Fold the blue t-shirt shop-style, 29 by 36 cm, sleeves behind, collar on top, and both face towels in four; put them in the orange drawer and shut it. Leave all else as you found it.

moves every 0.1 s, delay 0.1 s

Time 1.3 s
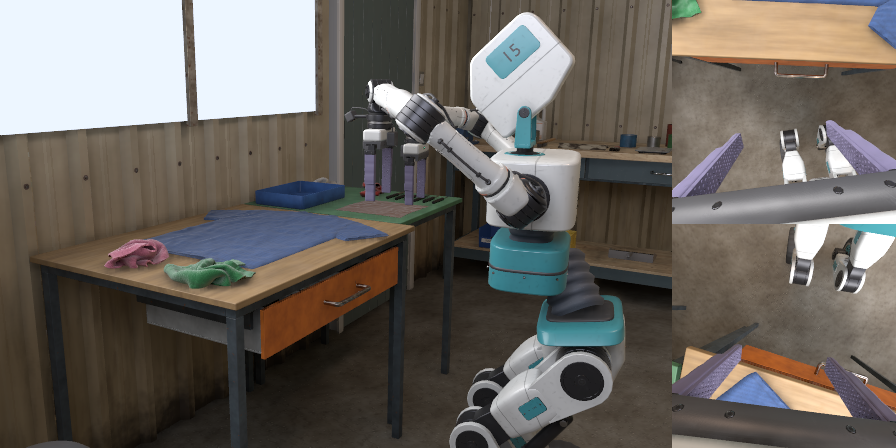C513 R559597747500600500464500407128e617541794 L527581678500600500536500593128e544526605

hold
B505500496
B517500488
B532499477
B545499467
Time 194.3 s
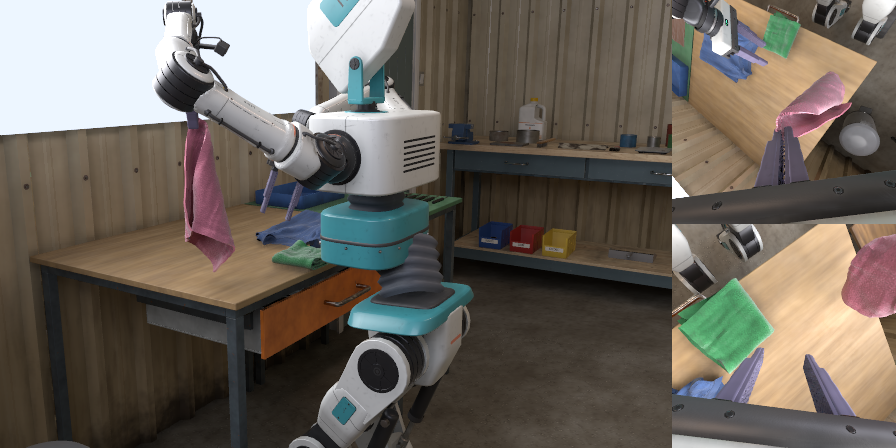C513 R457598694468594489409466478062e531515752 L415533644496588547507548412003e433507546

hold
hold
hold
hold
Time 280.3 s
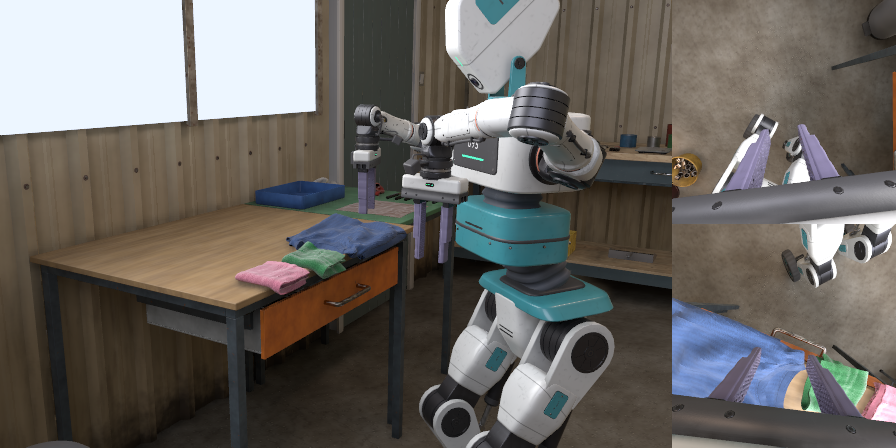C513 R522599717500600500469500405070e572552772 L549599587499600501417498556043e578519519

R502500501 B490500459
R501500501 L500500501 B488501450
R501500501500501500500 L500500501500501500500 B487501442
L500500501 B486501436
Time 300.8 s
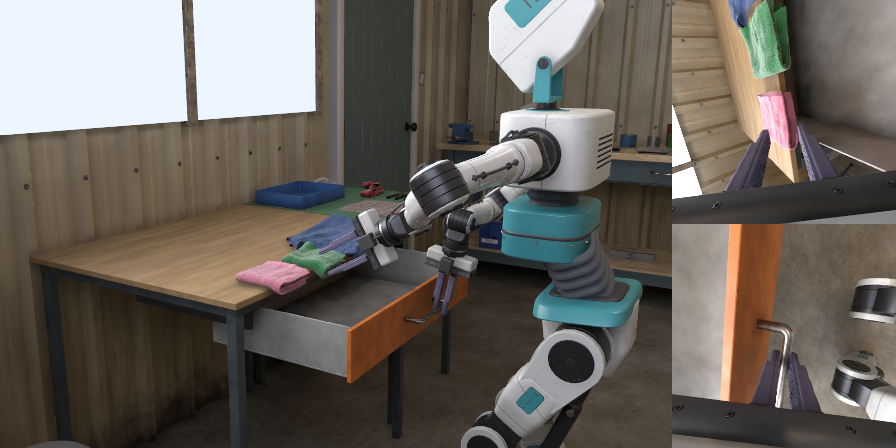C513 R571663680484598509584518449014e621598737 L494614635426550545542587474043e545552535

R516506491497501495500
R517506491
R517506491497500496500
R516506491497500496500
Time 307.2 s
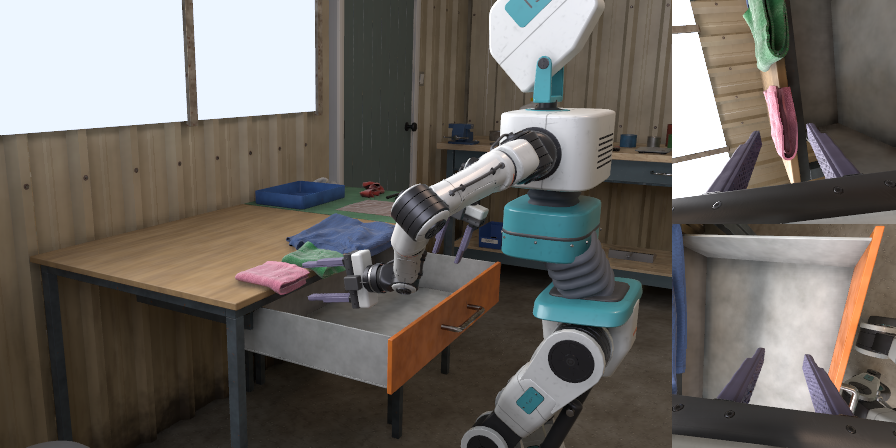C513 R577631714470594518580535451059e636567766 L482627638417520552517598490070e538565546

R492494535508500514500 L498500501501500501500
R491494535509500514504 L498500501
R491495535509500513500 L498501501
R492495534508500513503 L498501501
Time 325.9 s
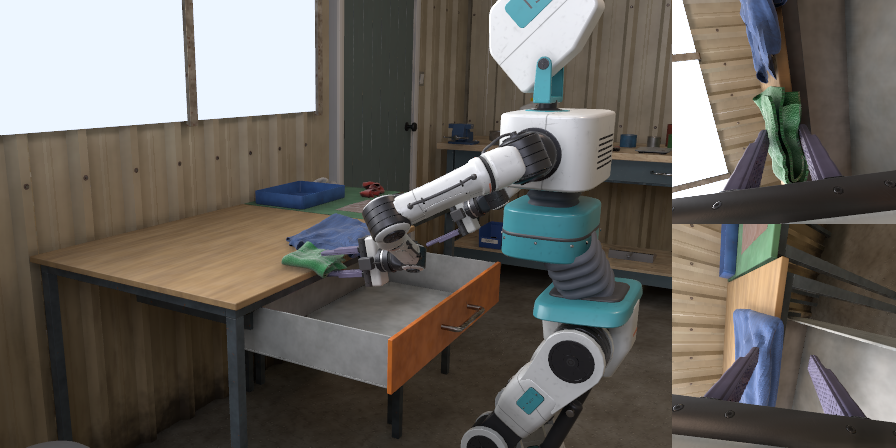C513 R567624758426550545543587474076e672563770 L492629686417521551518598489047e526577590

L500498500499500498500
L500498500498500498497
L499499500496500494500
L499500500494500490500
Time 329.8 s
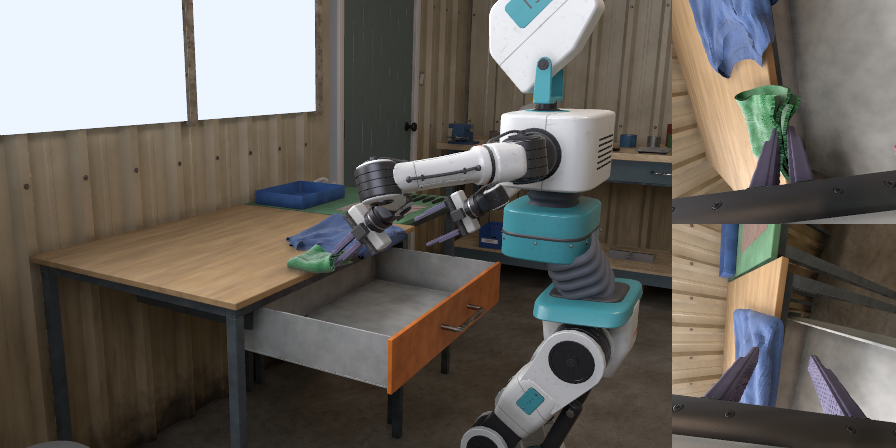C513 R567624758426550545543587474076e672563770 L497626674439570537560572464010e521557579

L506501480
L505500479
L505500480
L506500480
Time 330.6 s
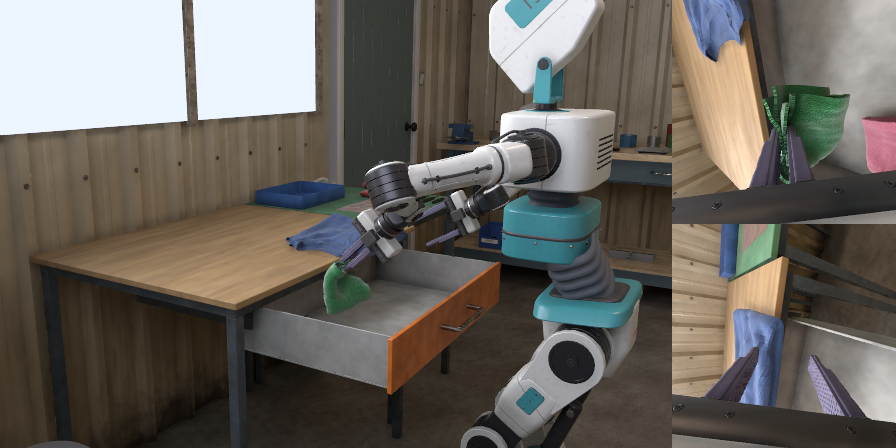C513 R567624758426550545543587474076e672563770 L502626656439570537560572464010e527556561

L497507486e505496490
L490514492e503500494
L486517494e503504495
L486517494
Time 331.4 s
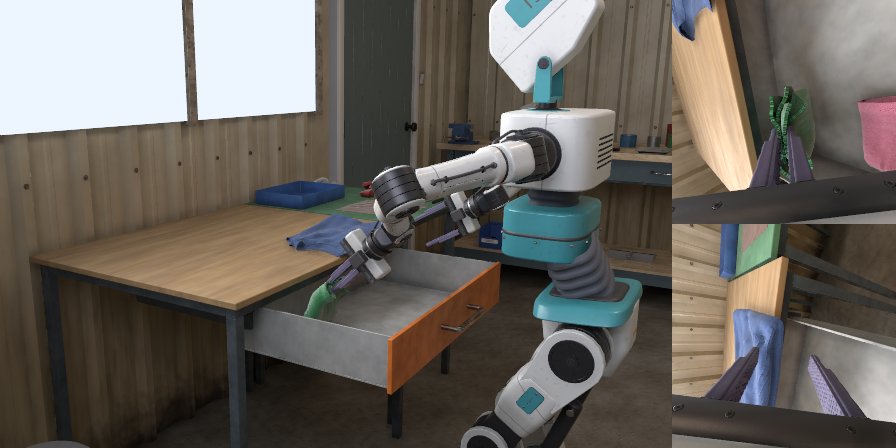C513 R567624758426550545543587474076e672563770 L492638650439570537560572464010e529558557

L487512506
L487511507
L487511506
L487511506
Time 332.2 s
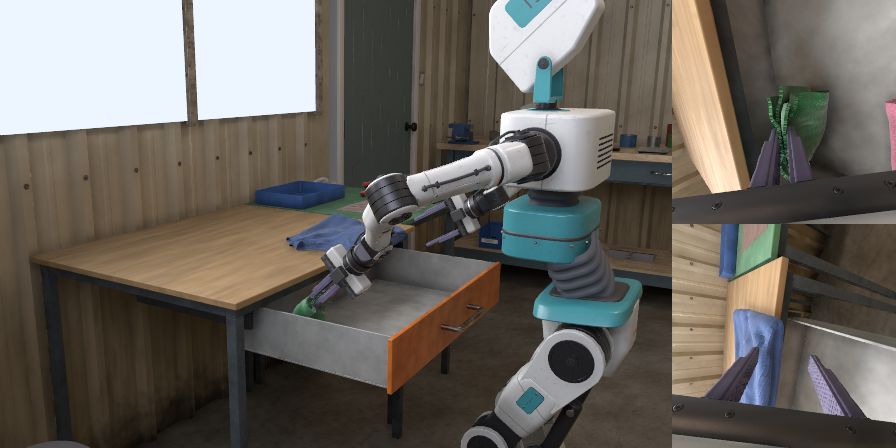C513 R567624758426550545543587474076e672563770 L482649654439570537560572464010e527563565

L504512497
L504512497e500504502
L506511497
L508510496
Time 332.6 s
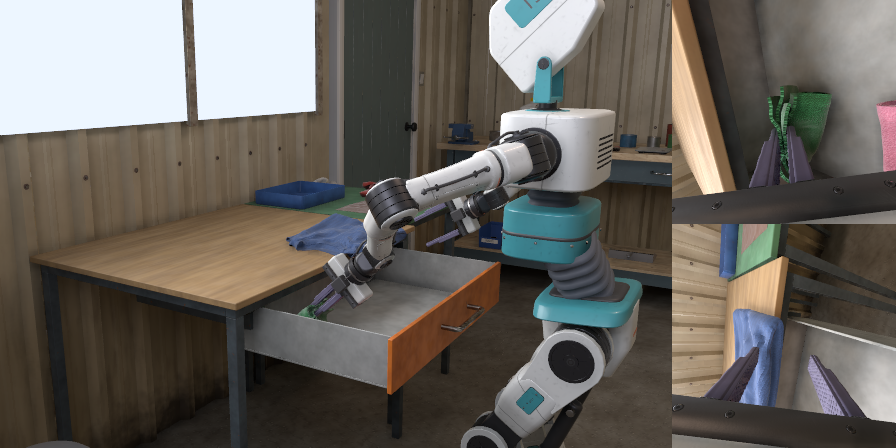C513 R567624758426550545543587474076e672563770 L484654653439570537560572464010e527565565

L509511494
L509511494
L509510494
L508510495
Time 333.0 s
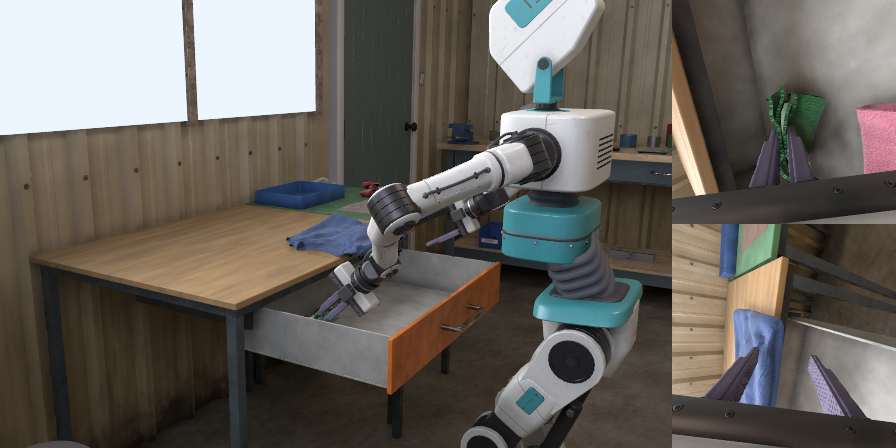C513 R567624758426550545543587474076e672563770 L488659650439570537560572464010e528568564

L507511495
L506511496
L506512496
L506511497
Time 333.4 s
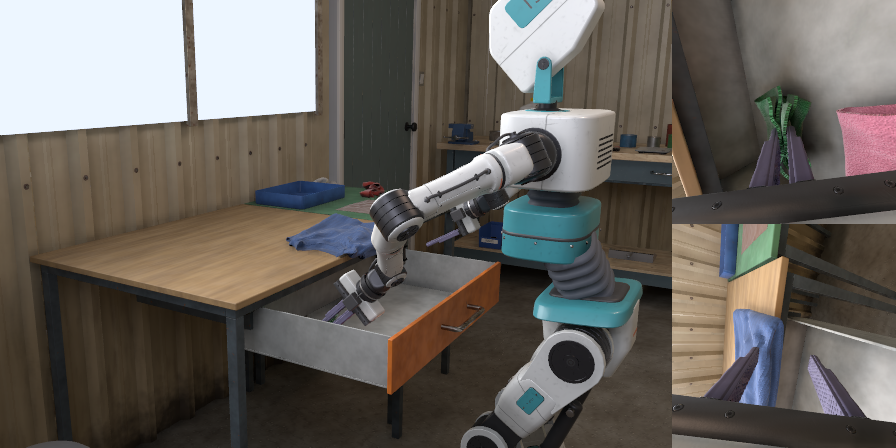C513 R567624758426550545543587474076e672563770 L491664648439570537560572464010e529571564

L506511497
L505511497
L504507498
hold
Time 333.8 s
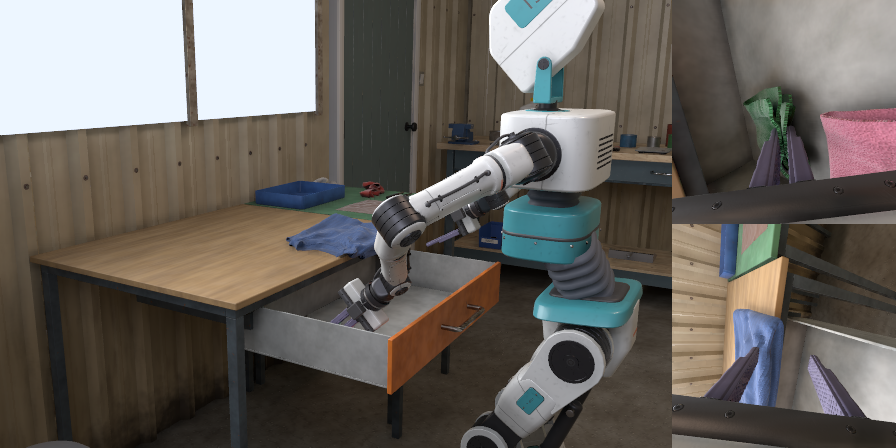C513 R567624758426550545543587474076e672563770 L493668647438569538559572464010e530574564

L500501499
hold
hold
hold
L499500500499500499510
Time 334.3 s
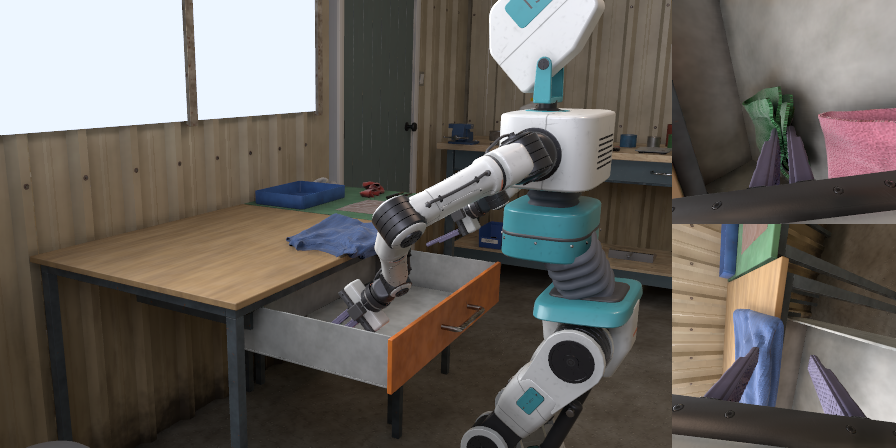C513 R567624758426550545543587474076e672563770 L493668647439569538559572464010e530574564

L498499501499500499512
L498498501
L498498501500500500524
L498497502
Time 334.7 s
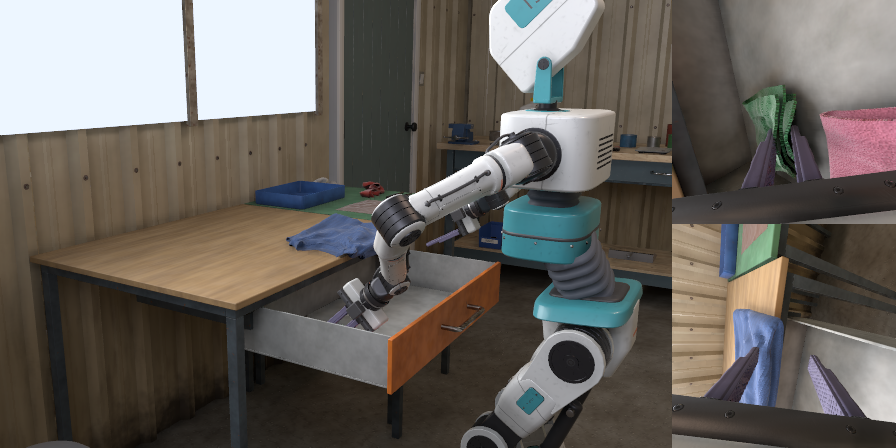C513 R567624758426550545543587474076e672563770 L493668647439570537560571464032e530573564

L499496501
L503494499
L506493495
L509492494e500493494
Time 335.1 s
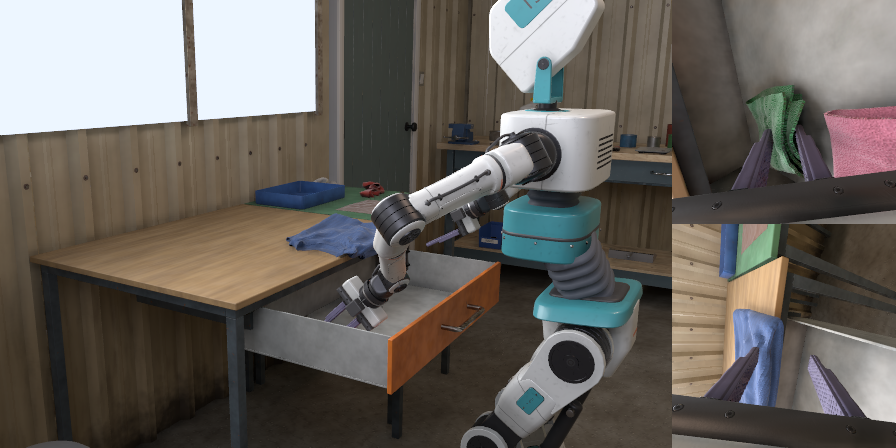C513 R567624758426550545543587474076e672563770 L493665647439570537560571464034e530572563

L509492495
L509492495
L509492495
L509491494
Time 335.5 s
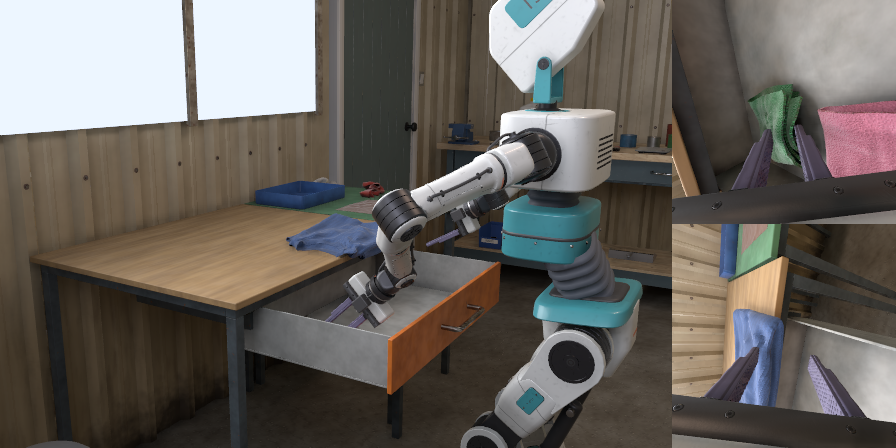C513 R567624758426550545543587474076e672563770 L497662645439570537560571464034e531569560

L509490495500500500510
L508485498499500498500
L507479500497500496518
L507476502496500495500
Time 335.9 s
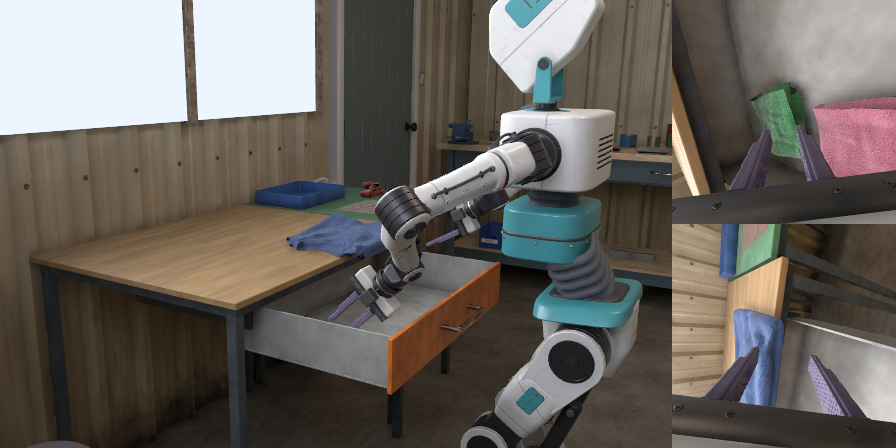C513 R567624758426550545543587474076e672563770 L501656643440572536561570463052e531565556

L508477502497500495508
L508477502497500495500
L507478502497500495500
L504486502498500497500
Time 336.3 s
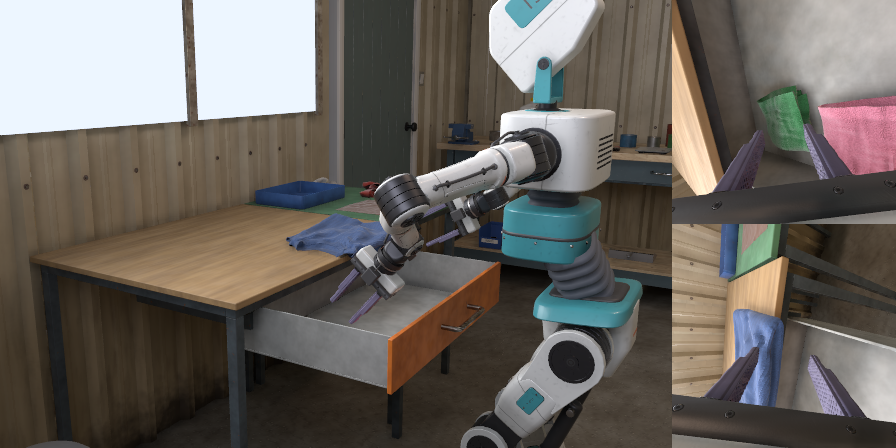C513 R567624758426550545543587474076e672563770 L504645644446578532566563459060e530559555

hold
L500500500
hold
R500500500500500500503 L501499502501500500505
R499501502501500501500 L507495515502500503500e494504513
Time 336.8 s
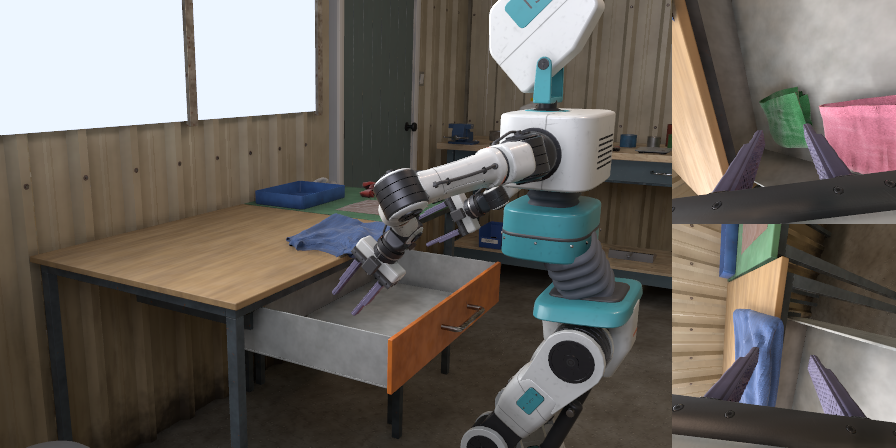C513 R567624758426550545543587474076e672563770 L505643644448579532567561459060e530559555

R497501503502500503504 L512490529504500507510e489510525
R497502504502500504500 L514488534505500509500e489514531
R497502504502499504500 L514487534506500509505e491515533
R497502503503499504500 L515487535506500508500
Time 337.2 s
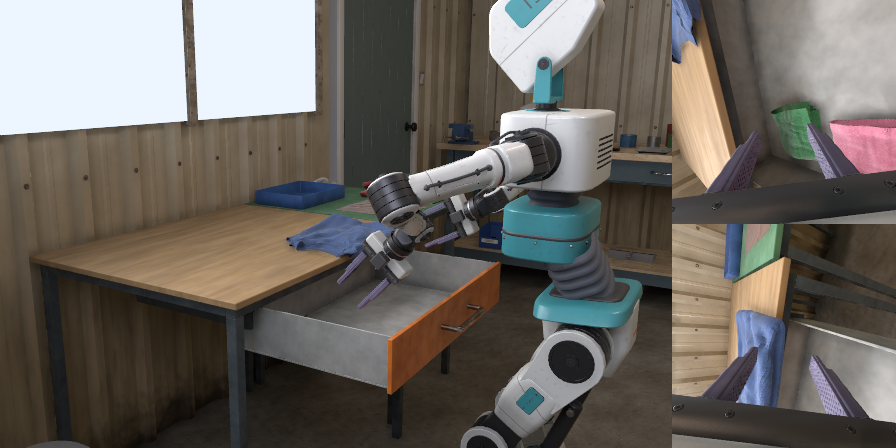C513 R565624760424545547539589476080e672564770 L510639656440571536561570463076e526564568

R497502503503500504504 L515487535505500508505
R497501504502500504500 L514487534505500508500
R497502504502500504500 L514488534505501508500
R497502503502500503500 L514491537505501508500
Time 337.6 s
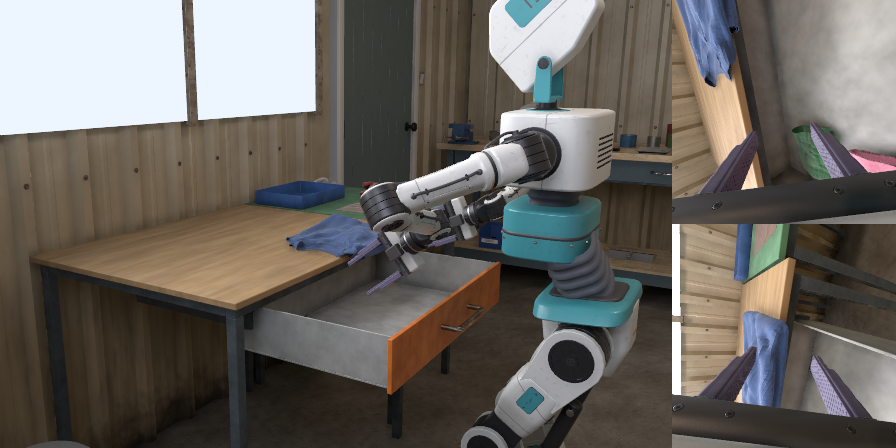C513 R564625761421539548533592480084e671566769 L517633672432560542552580469080e524572584

R497502504501500502503 L514495539505500508504e504516545
R497502504501500502500 L513496539505500508500
R497502503502500502500 L513496539504500507503
R498502503502500502500 L513496539504500507500
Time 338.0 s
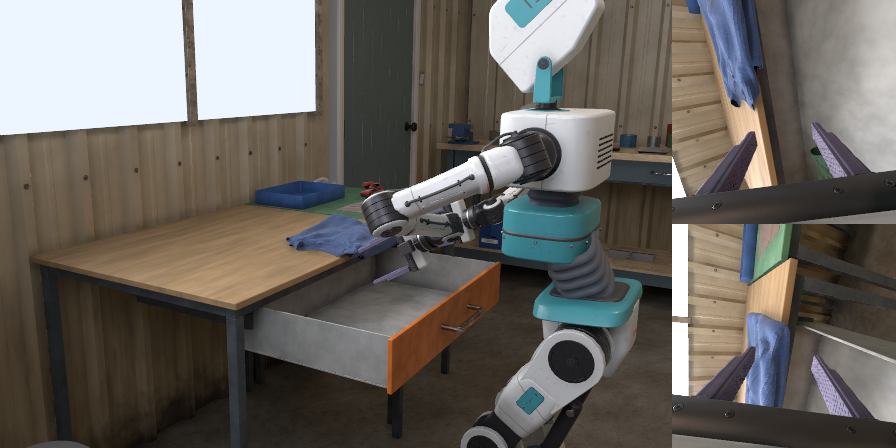C513 R563626763420535549530594482087e670568769 L523631689426548546541587475087e528579604

R498501503501500503503 L513496539505500507500
R497502503501500503500 L513496539505500507500e516509538
R497502503501500502500 L513496539505501508505e518506538
R497502504501500502500 L513496539504501508500
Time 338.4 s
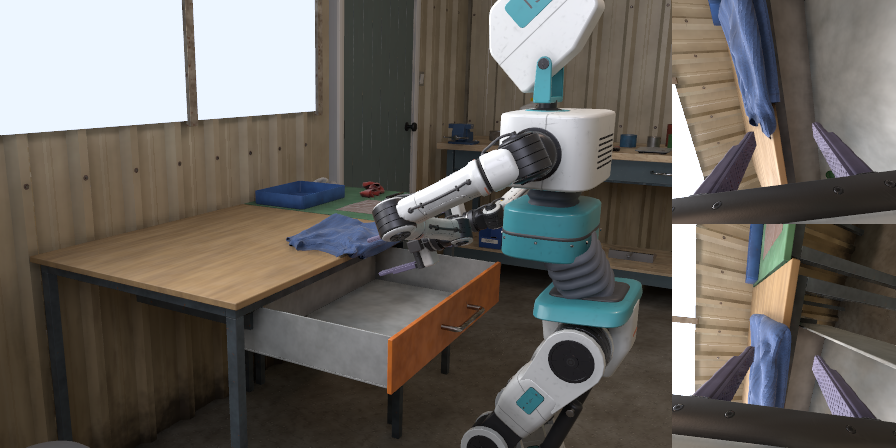C513 R562627764419530550526595484090e670570769 L528629706421536549531593481093e535584621

R498501503501500502500 L512496536504500506500
R499501501501500501500 L508498523503500504500
R499500501501500500503 L503499507501501501500
L500500500
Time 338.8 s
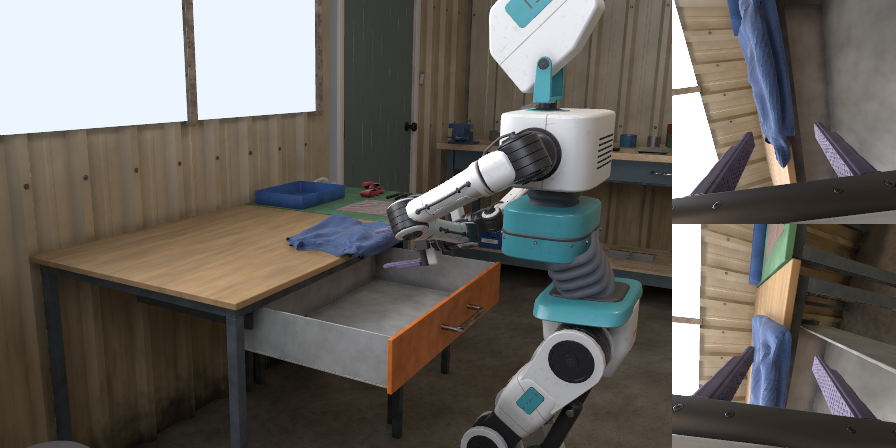C513 R561627765418528550524596486090e669570768 L532627719418527550523596486092e542586630

hold
hold
hold
hold
R487502508501500502497 L485502508501500502497
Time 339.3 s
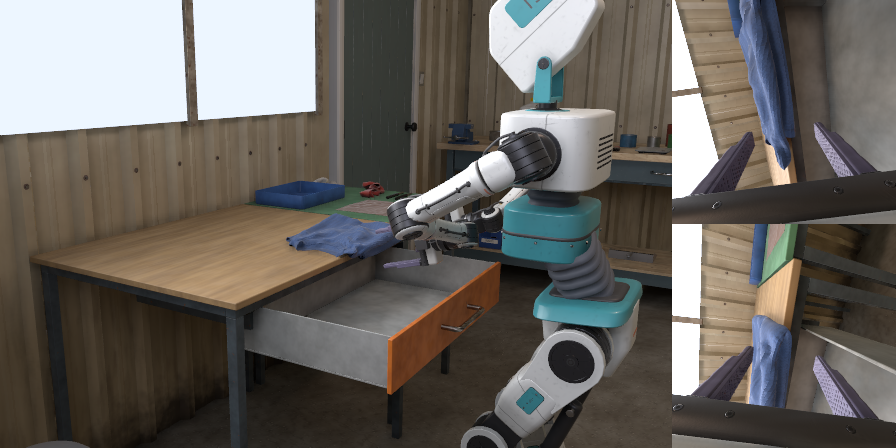C513 R561627765418528550524596486093e669570768 L532627719418528551524596486092e541586629

R474504516501501504494 L472504516502499504495
R473504516501501503500 L473504516e501496506
R480502512501500502491 L481503513501501501500e499495505
R483501511 L483502511500501501497
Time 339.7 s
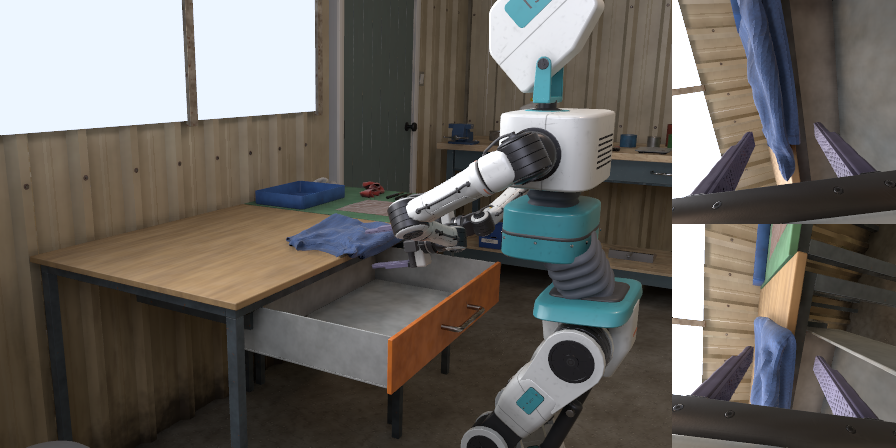C513 R551629771417524551520597487084e662574768 L522629724417524550520597488087e542584631

R484502510500500501488 L484502509500500501485
R490501506500500500500 L490500506500500500500
R497499501500500499488 L497499502500500499488
R500498500499500498500 L500499500499500498500
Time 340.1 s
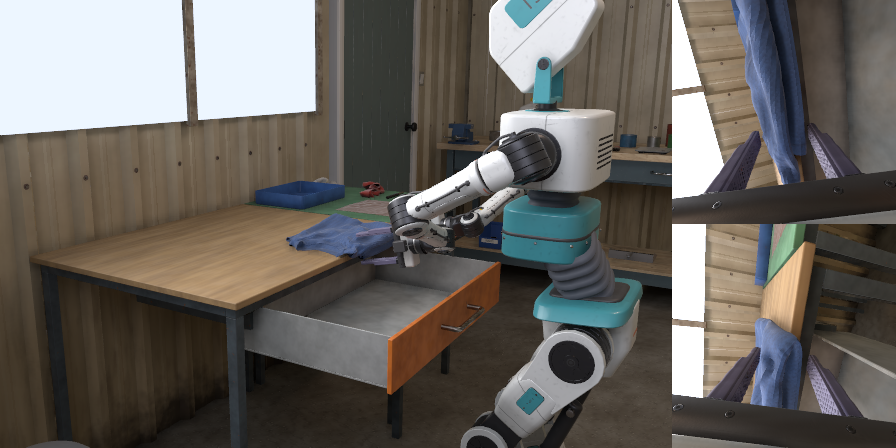C513 R546629774417523551519597488062e659574768 L517629728417523551519597488063e542584632

R501499501499500498488 L500499500499500498488
R500499500 L500498500499500499500
R500498500499500499490 L500498500499500499488
R500498500499500498490 L500499500499500498500
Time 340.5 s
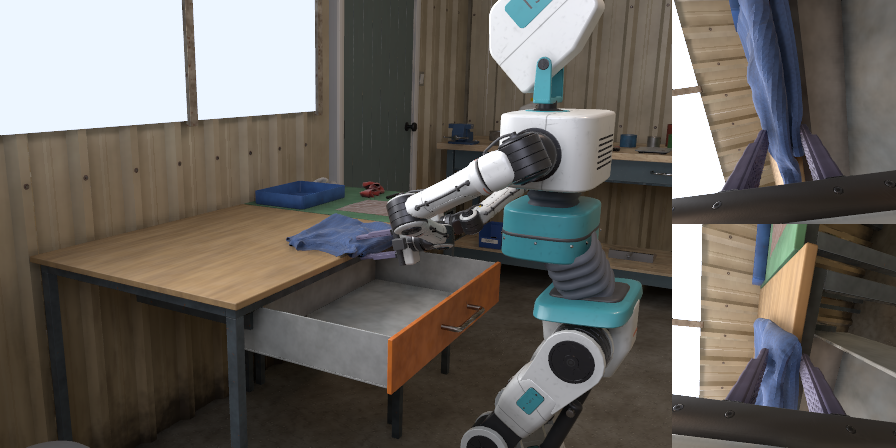C513 R546629774418525551521597487039e660573768 L517629728417525550521597486039e541583632

R500499500499500498496 L499499500499500498497
R500500501497500495500 L499499500497500495500
R500500501495500492494 L500499501495500492500
R499499500494500491500e497484505 L500500500495500491500
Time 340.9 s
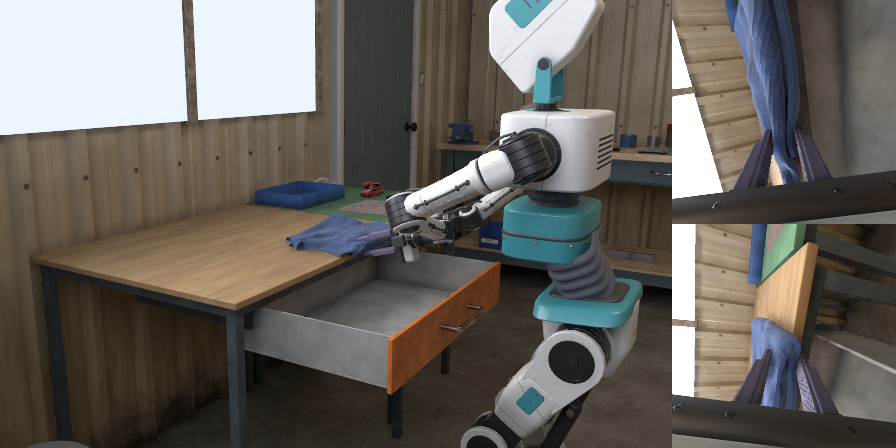C513 R546628775419532550527595483032e660570769 L517628728419532549528595483033e539581631

R499500500494500491500 L500501500495500491497
R499500500495500491500 L499500501494500491500
R500501500495500491497 L499500500494500491500
R500500501494500491500 L499500500495500491500
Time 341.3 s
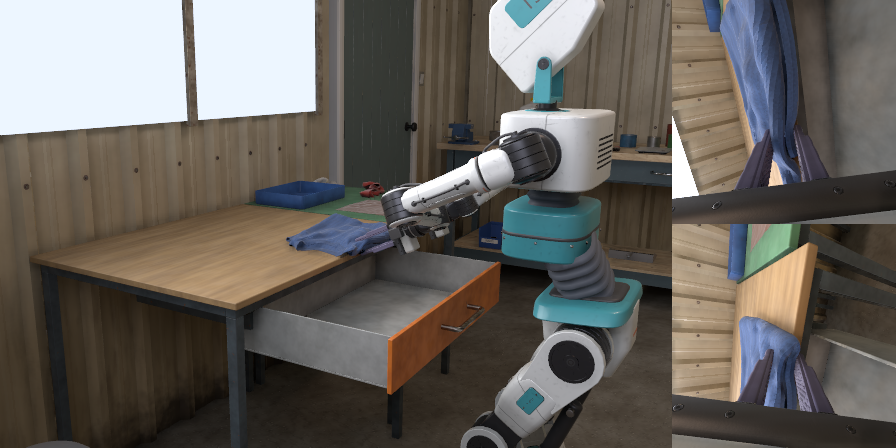C513 R545628775425547546540588475029e658564771 L517628728425547546540588475030e537578630

R499500501494500491490 L499500500495500491490
R500500500497500494490 L500500500497500494490
R500501500499500498490 L500501500499500498490e498495500
R500501500500500500490 L500501500500500500490
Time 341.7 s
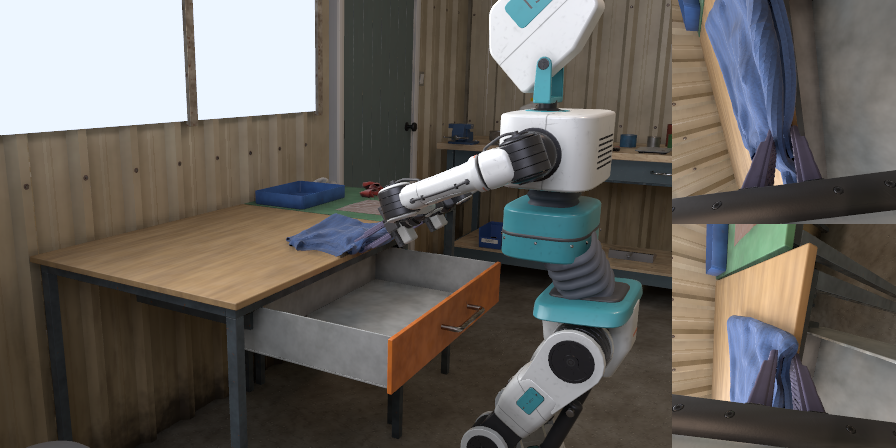C513 R545628775430557543549582470011e657561771 L517628728430558543549582470021e536575630

R500501500500500500495 L500500500500500501490
R500501500500500500495
L500500500500500500492
L500501500500500500494
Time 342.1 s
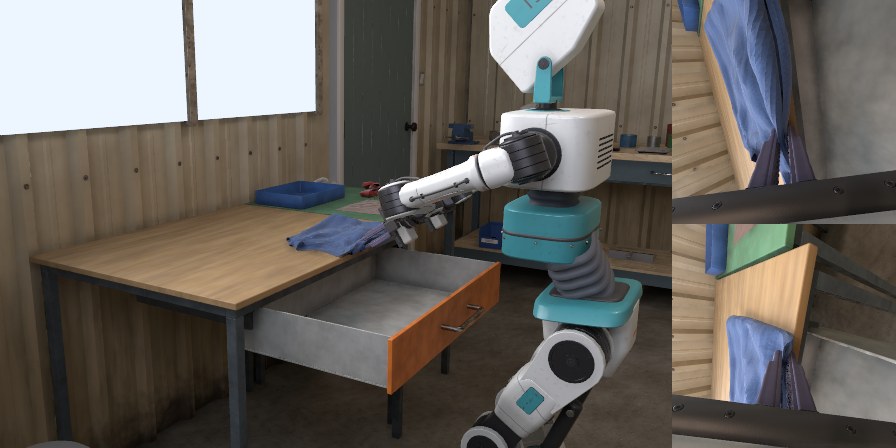C513 R545628775430557543548582470008e657561771 L517628728430557543548582470010e536575631

L500501500499500500495
L500502500499500499495
hold
hold
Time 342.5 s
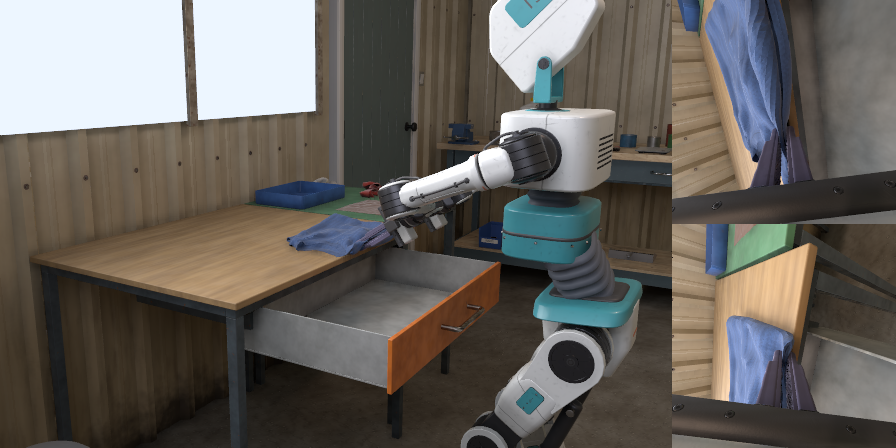C513 R545628775430557543548582470008e657561771 L516628728430557543548582470009e536575631

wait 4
R501501499 L501502498
R504499494499500498500 L504499493499500499500
R508497488498500497500 L508497488499500498500
R511497485498500497500 L511498484499500497500
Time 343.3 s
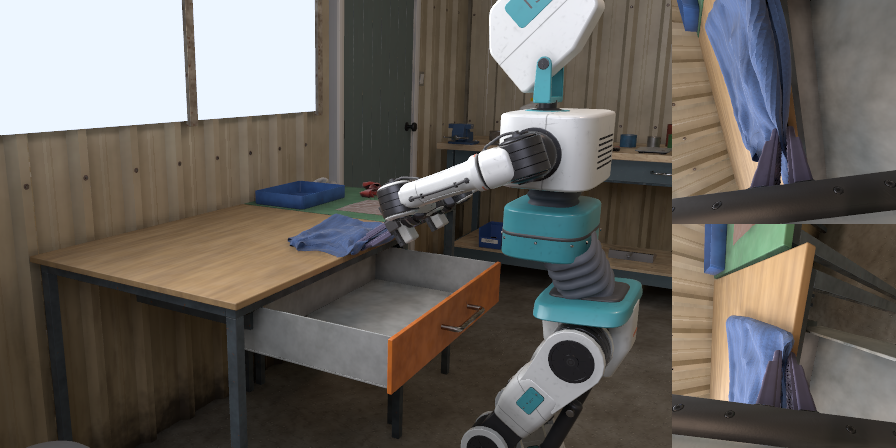C513 R547627772431559542550581469008e658560772 L518627726431558543549581469009e535575629

R511499484 L511500483498499498500
R511500483499500499500 L511501483498499498500
R511501483499500498500 L511501482
R511500483499500498500 L511501482499500499500
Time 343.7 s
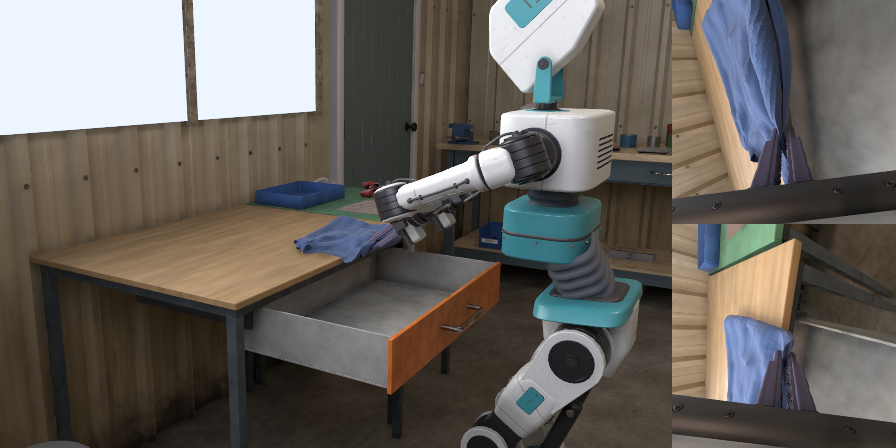C513 R552627765433561541552579468007e659560772 L523627718432561541552579468009e533576625

R510501482499500498500 L511501482499500499500
R511501483e498499500 L511500483499500498500
R511500482499500499500 L511500483499500498500
R510499482499500498500 L511501483499500498500
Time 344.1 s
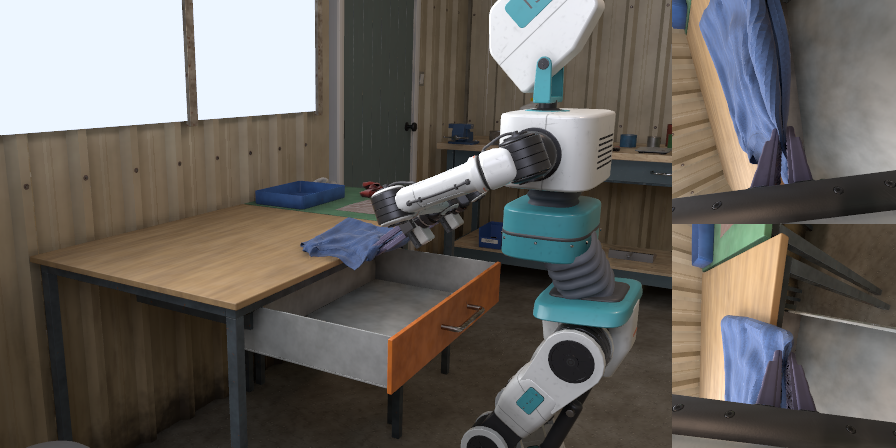C513 R557627757434563541554578467007e659560772 L528627710434563541554578467009e531577620

R510501484499500498500 L510501483e497499494
R506501491499500499500 L506500490499499499500
hold
R500500500
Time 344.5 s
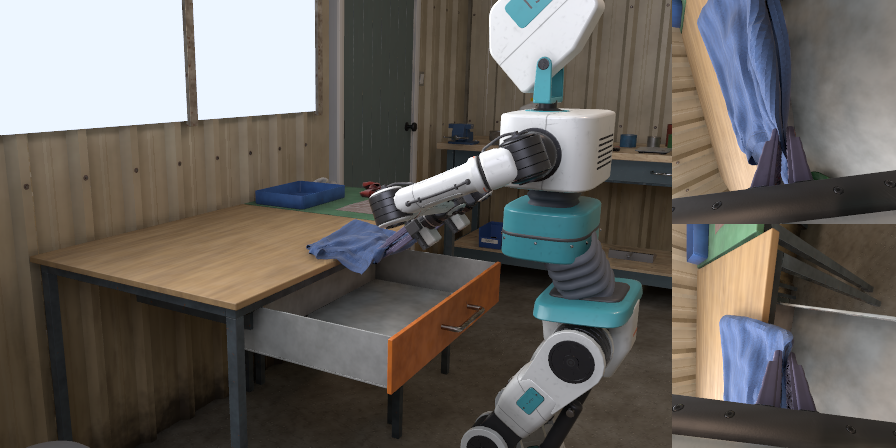C513 R560628752435565540555576466007e659561771 L531628706435565540555576467009e531577619

hold
hold
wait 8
R510506495499500498500 L509507494498501498500
R519513489497500495500 L519514488497501495500
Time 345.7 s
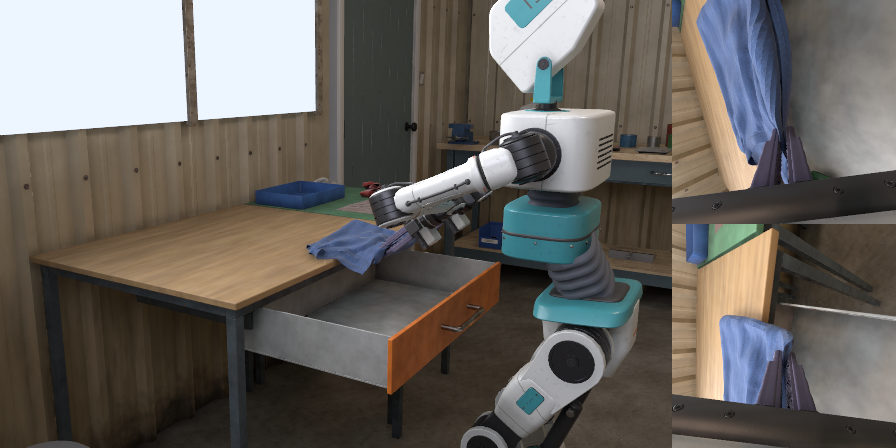C513 R561629752436566539556575466007e659561771 L533629705436566539556575465009e531577619

R522516486496500494500 L522516486497500495500
R522516486496500494500 L521515486496500494500
R522516487497500494500 L521515487496500494500
R522516487497500494500 L522516487496500494500
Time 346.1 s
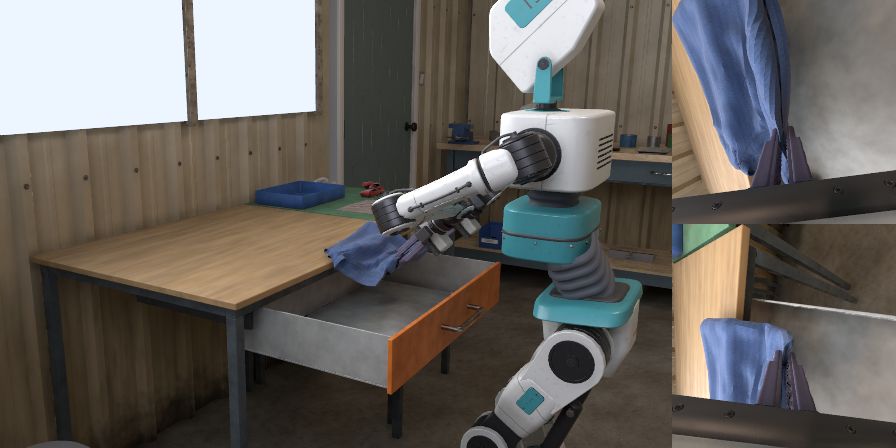C513 R571635746442573536563568462007e662563771 L542635699442573536562568462009e533582617

R521516487496500494500 L522516487496500494500
R521516487496501494500e502501500 L522516487496500494500
R521519487496500493500e500501500 L521519487496500492500
R520522487495500491500 L520522488495500491500
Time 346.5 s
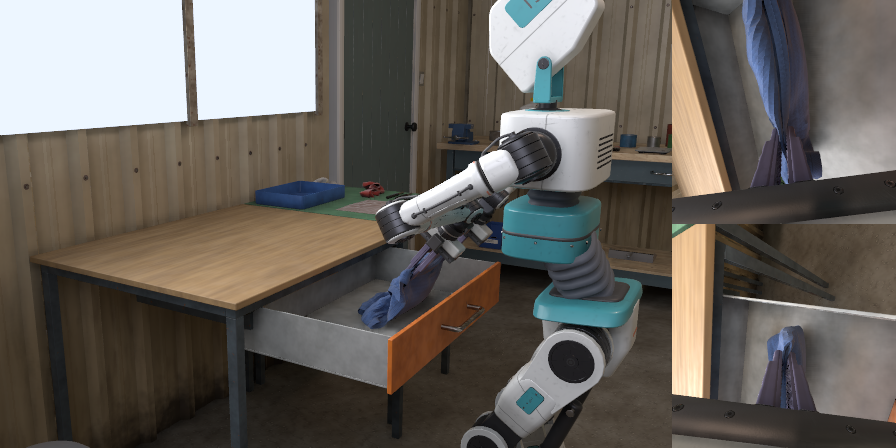C513 R580643740449580531568560458007e663564771 L552643693450580532568560458009e535586616

R519524488494500490500 L519523488494500490500
R518522489494500490500 L518522489494500491500
R512513493496500494500 L511514493496500494500
R504504498
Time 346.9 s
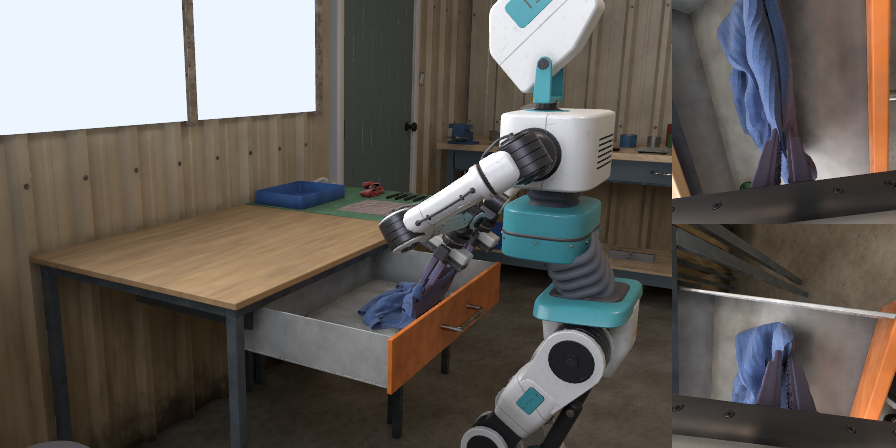C513 R587652735460588525575547454007e662565770 L559652689460588525575548454008e537590615

hold
R500500500
hold
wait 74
R504505498498500497500 L504504497498500497500e499498500
